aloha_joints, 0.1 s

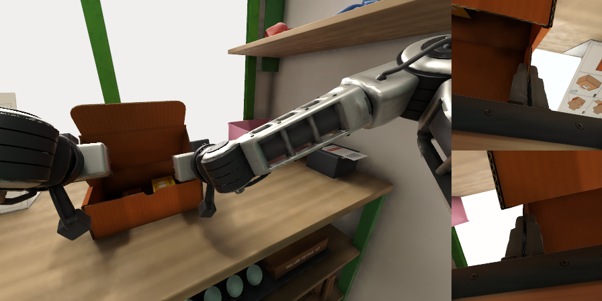R joints 133 35 -127 126 -146 64 109, 532 -121 110, 94 6 -33, -7 100 -1, 2. L joints 143 23 -125 118 -115 62 104, 511 85 128, 86 3 -51, -3 100 2, 2. Torso joints 197. Base. Head -24 21. Camera 125 -38 290, 85 -38 -36, -41 -91 0
[2.499, 0.397, -2.188, 2.066, -2.003, 1.090, 1.813, 0.02, 2.321, 0.614, -2.219, 2.193, -2.540, 1.118, 1.900, 0.02, 0.197, 0.000, 0.000, 0.000, -0.417, 0.366]

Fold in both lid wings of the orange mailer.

[2.499, 0.399, -2.191, 2.069, -2.012, 1.087, 1.812, 0.00, 2.322, 0.616, -2.219, 2.193, -2.540, 1.117, 1.898, 0.00, 0.197, 0.000, 0.000, 0.000, -0.415, 0.366]
